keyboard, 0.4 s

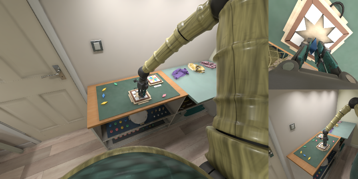R 69 583 567, 0 100 0, 74 0 67, 21. Base. Camera 643, 0 68 73, 100 0 0

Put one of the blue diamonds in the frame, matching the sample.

> d1 f4 s2 x5
